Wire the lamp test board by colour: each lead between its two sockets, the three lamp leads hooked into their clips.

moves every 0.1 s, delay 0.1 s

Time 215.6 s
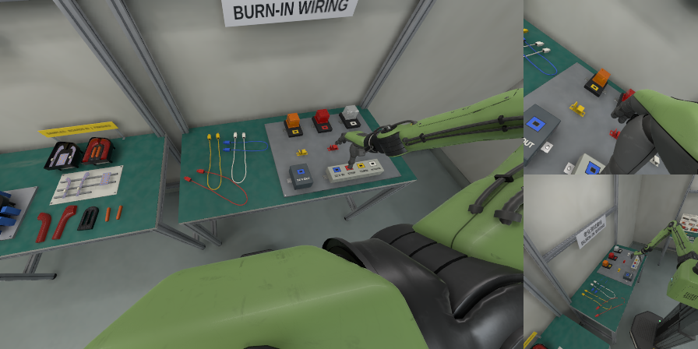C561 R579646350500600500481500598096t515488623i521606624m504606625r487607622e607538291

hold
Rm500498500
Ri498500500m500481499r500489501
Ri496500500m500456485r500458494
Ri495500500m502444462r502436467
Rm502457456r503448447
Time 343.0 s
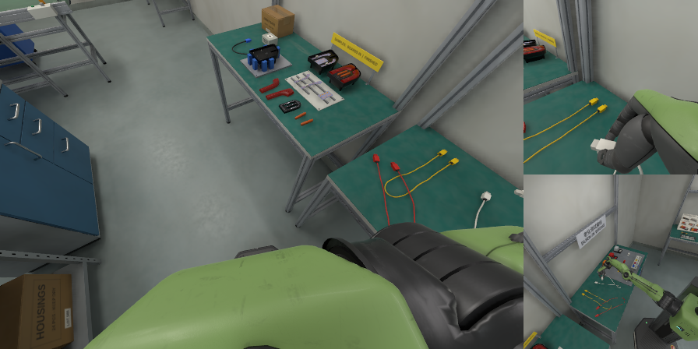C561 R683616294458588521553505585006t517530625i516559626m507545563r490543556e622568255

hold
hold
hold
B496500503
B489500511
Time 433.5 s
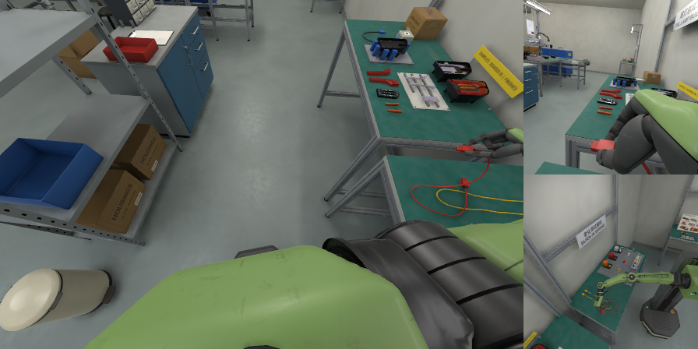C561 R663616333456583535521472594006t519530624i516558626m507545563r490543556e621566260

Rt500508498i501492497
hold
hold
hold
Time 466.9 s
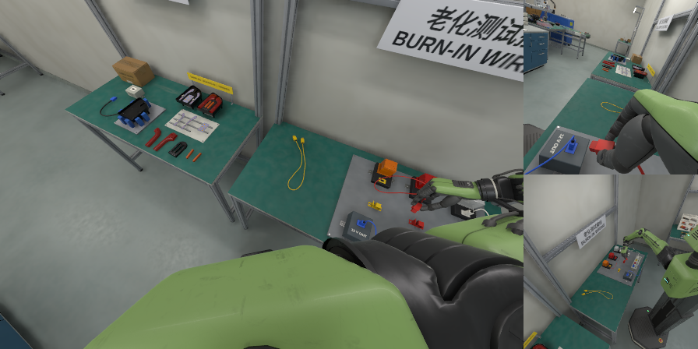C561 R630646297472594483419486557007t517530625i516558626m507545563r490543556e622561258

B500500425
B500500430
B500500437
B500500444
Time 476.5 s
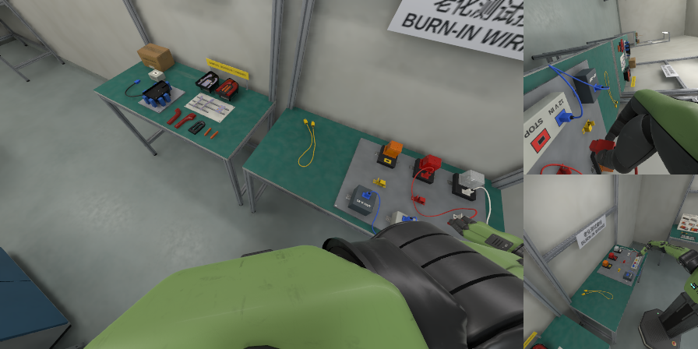C561 R668658285528570566410494544007t517530625i516558625m507546563r489543556e616591240

R501526500e500524499
R501523500e500523500
R501523500e500523500
R501522500e500523500
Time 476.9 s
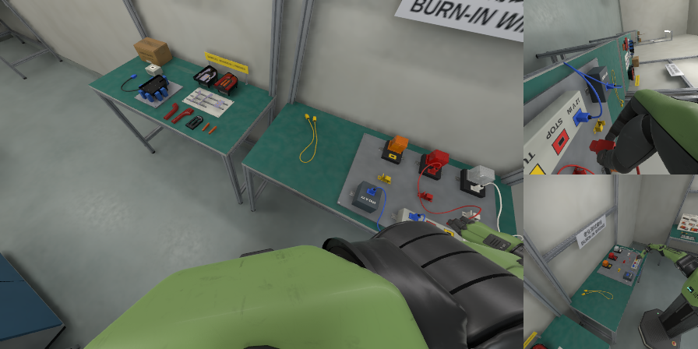C561 R668659285528570566410495544007t517530625i516558625m507546563r489543556e616591240

R500519500e501522501
R500512500e501515501
R500504500e500507501
hold
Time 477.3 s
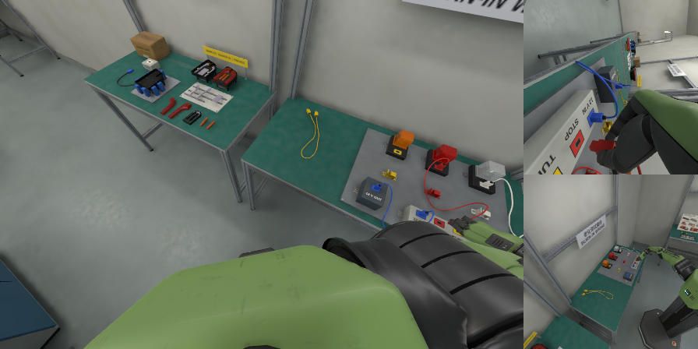C561 R668658285528570566410494544007t517530625i516558625m507546563r489543556e616589240

hold
hold
hold
R497513505502502498500
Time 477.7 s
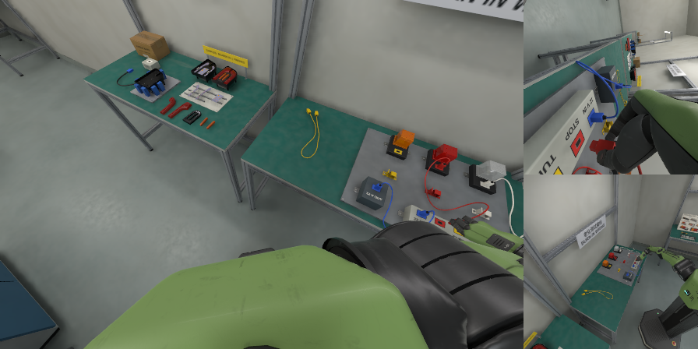C561 R668658285528570566410494544007t517530625i516558625m507546563r489543556e616589240

R494524510504503496500
R494520509504503496500
R498508504t500510497
Rt500509498
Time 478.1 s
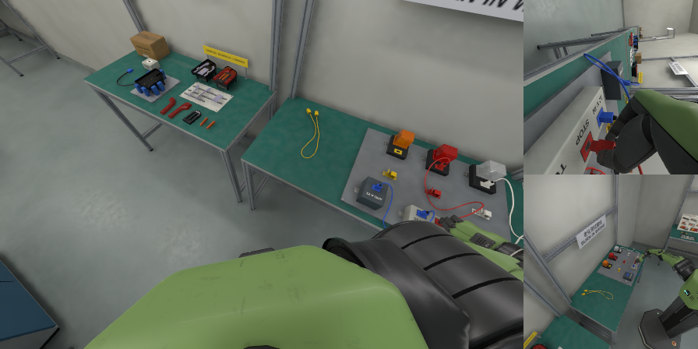C561 R666664288533565568412496546007t517530625i516558625m507546563r489543556e614593239

hold
hold
R500500499
R500501499
R500503499499501500500
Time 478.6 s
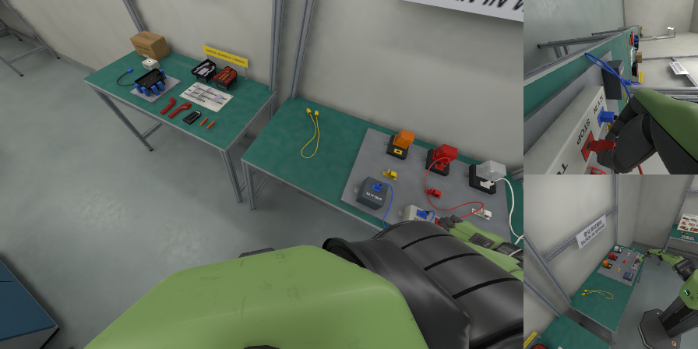C561 R666664288533565568412496547007t517530625i516558625m507546563r489543556e614593239

R499504500
R499503500
R500503500500500499500
R500503500500501499500
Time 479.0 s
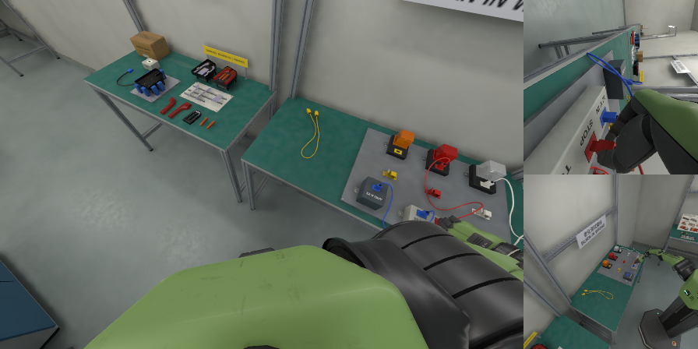C561 R666665287534566567412497547007t517530625i516558625m507546563r489543556e614594239

R500503500
Rt502511497i502490497
R500502500t502513496i502488496
Rt502515495i502486495
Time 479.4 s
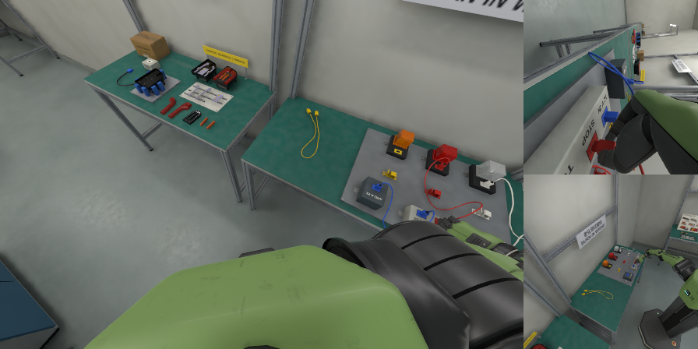C561 R667666287535566567412497548007t516530625i516558625m507546563r489543556e614594239

Rt502516495i502484494
Rt503520493i504480492
R500502500t503526490i505474488
R501502501t504527489i505473487
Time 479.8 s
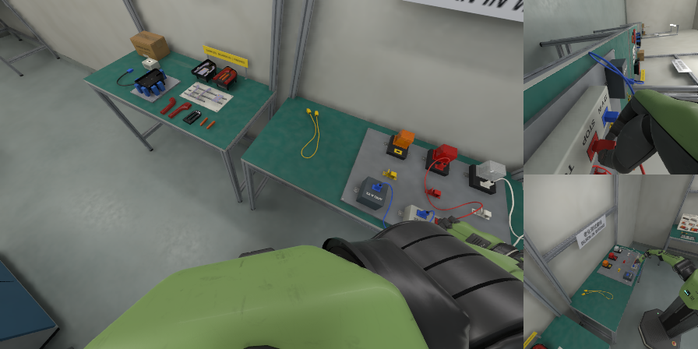C561 R667666287535566567412497548006t517531624i517558626m507546563r489543556e614594239

R501503500i504471486
R501503500500501499500
hold
R499502500i506472487
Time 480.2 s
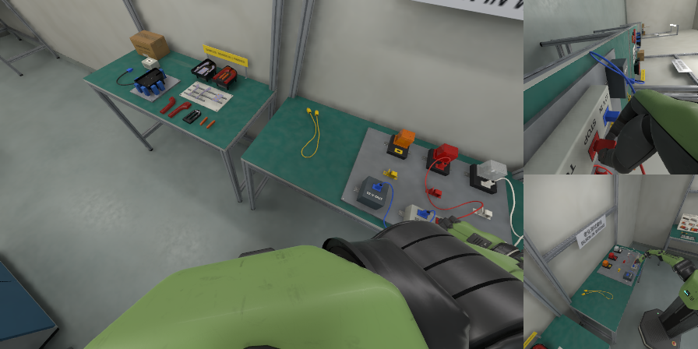C561 R667666287536565567413498549005t517532624i516558625m507546563r489543556e614594239

hold
R500503501
hold
R501503501499501500500
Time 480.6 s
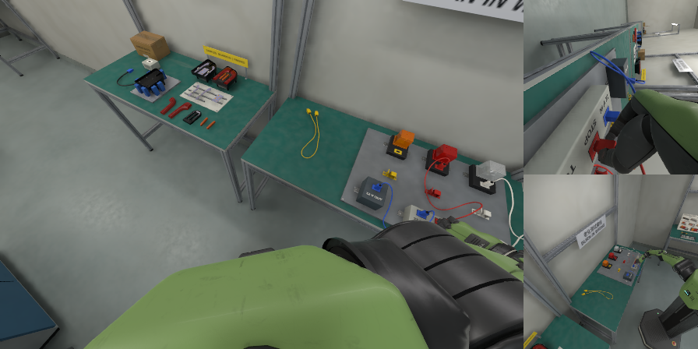C561 R667667288536565567413498549005t516532624i516558625m507546563r489543556e614594239

hold
hold
hold
R500505501
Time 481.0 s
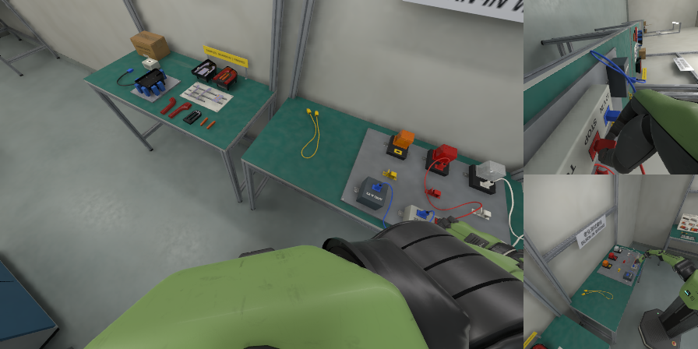C561 R667667288536566566413499549005t516532624i516558626m507546563r489543556e614594239

R500506501
R500506501500501500500
hold
hold
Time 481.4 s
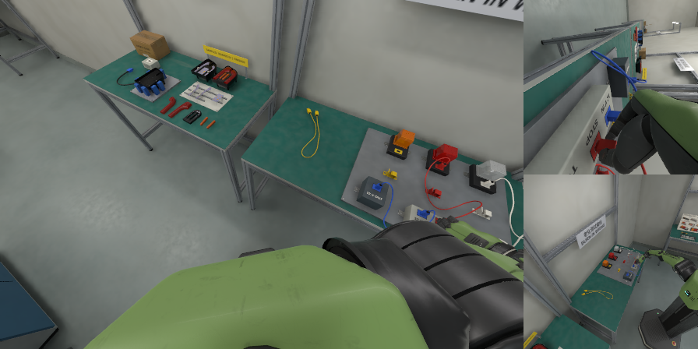C561 R668667288537565566413499550005t516532624i516559626m507546563r489543556e614594239

hold
hold
R500503500t503514496i503485495
R500501500500500500500t500501500i500499500
R500500500500499501500t500498500i500501500
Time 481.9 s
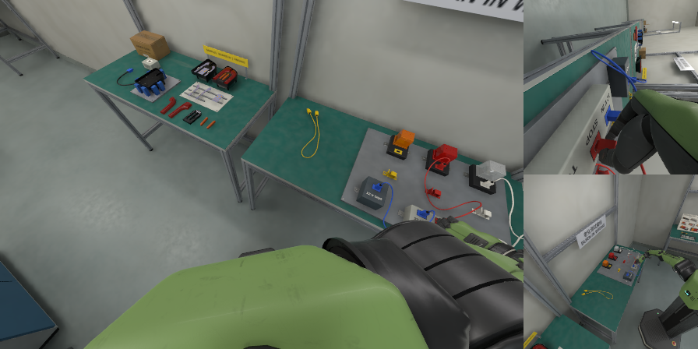C561 R667667288537565566413499550006t516532624i516559626m507546563r489543556e614595239

R500498500t500497500i500502500
R502489501501498502500t500497499i499503499
R503482502501497502500t500497500
R502485501501497502500t500499500i499503500
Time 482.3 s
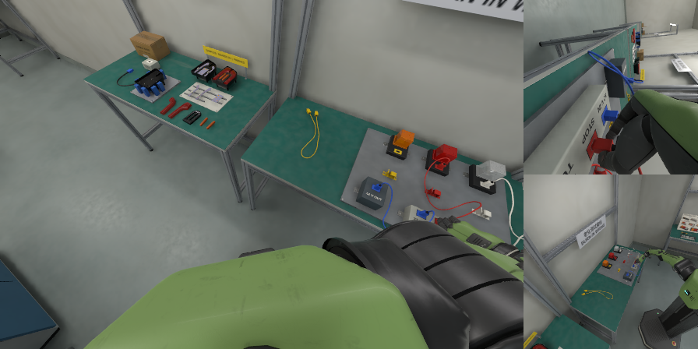C561 R667664288534566567412496547011t516528624i515563625m507546563r489543556e614593240

Ri500503500m500500502r500499501
Rt500501500i500502500r500499505
Rm500499504r501497507
Rt499503501i500495500m499498510r501498508
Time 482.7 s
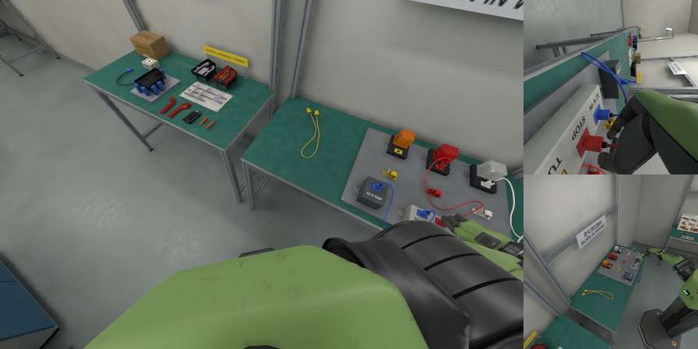C561 R667662288532566568411495546012t516528624i515565625m507545565r490542560e614592240

R499500501t499509501
R500500501t500504500r500500503
Rt500506500i501495500
Rt501504499i501495499
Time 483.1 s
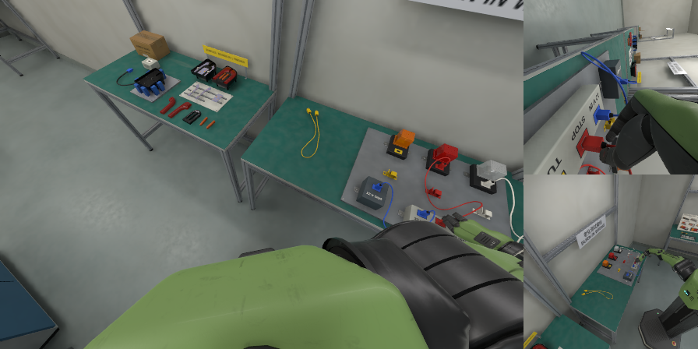C561 R667662288532566568411495546003t515534624i516560626m506543574r490540566e615592240

Rt501512496i502487496m500500498r500500498
R500501500500501499500t500503499i500496499m501500500r500499500
R500504500t501510497i502490497m500500498r500500498
R500507500499502498500t500503499i500498499m500500501r500500501
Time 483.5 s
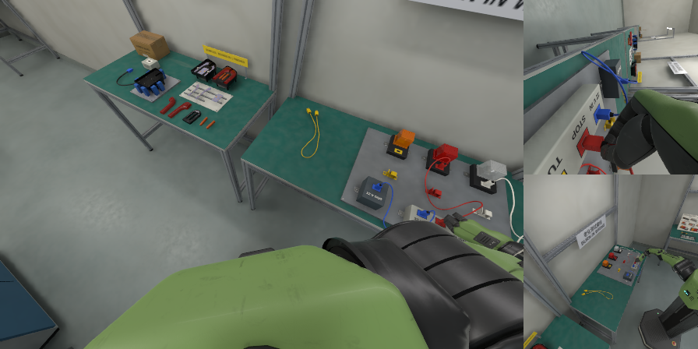C561 R668662288533565568412496547000t515539623i516555625m507543573r490540565e615593240

R499509500t501511496i502490496m500500497r500501498
R500511500499502499500t502512496i502488495m500500497r500500497
Ri502486495
Rt504512496i503485494m500500497r500500497
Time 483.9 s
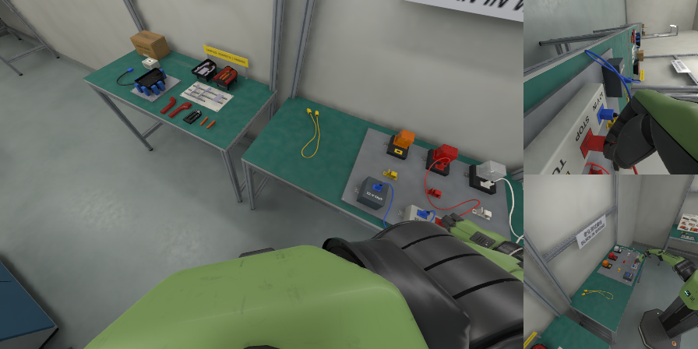C561 R668663289535565567412498548000t513541623i516556625m506544571r490540562e615593240

R501507500499501500500m500500497r500500497
Rt503509497i502487495m500500497
Rt503508497i502489496m500500497r500501497
R501507499t503506498i502491497m500500497r500501497
R501509499499502500500t503505498m500500497
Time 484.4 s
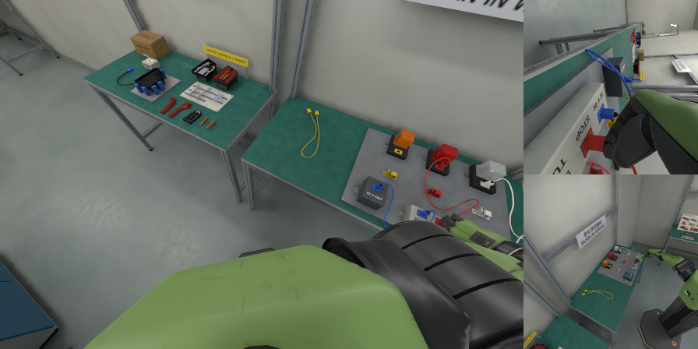C561 R669663289535565567412498548000t513541623i516556625m506544567r490541558e615593240

R502511498499503499500t503505499i501492498m500500497r500501498
R502511498m500501498
Ri502491497m500501498r499501499
R502511500498501500500
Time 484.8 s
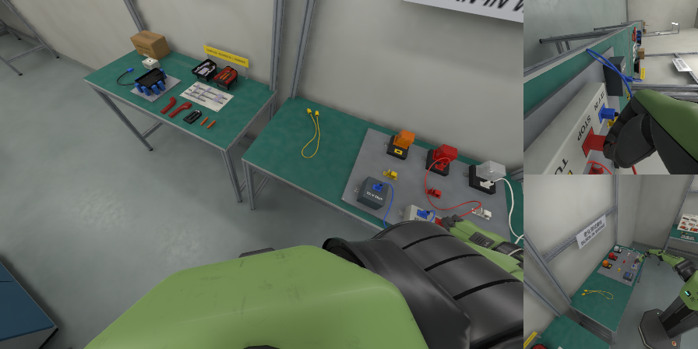C561 R669664288537564567413499549000t513541623i516556625m506545564r490542556e616594241

Rt503503500i501493498
Rt503501500i501495499m500500501r500500501
R501510500t503500500m500500502r501500502
R501505500499500501500t502496500i500500499m500499504r501499504
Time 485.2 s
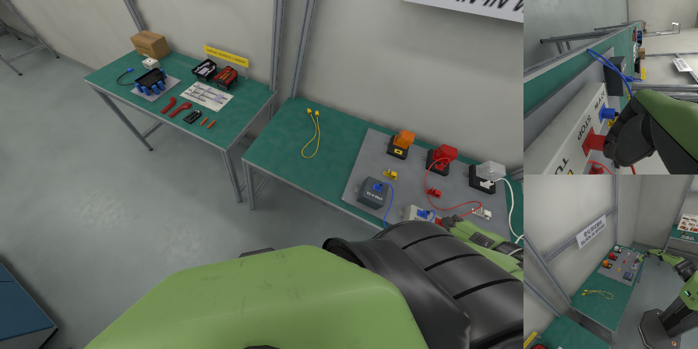C561 R669664288537565567413499549000t513541623i516557626m507545563r489543556e616594241

R500500500500498503500t502489501i499507500r500498506
R498494495501497504500t502484501i499513500m500499505r500497507
R494487488502495505500t501485501i499514500r500499506
R489477480504493506500i499510500r500500504
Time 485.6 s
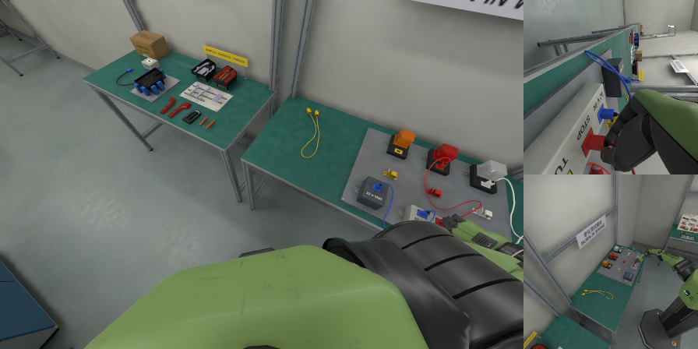C561 R667662286532566569412494546010t515529624i515565625m507544568r490540563e614593240

R487470476506492507500t500497500i500503500m500500502
R487464475505490508500m500500502
R488462478504490508500m500500502
R492472486502493505500m500500502
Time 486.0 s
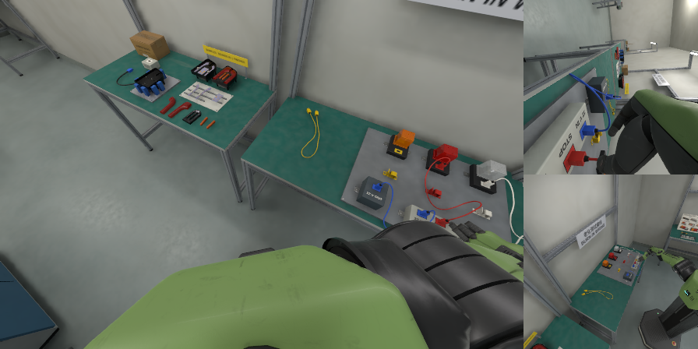C561 R662650277516563576408483534018t515523624i515570625m507544571r490540566e615592241

R495488494501497502500m500500502
Rm500500502
Rm500500502
hold
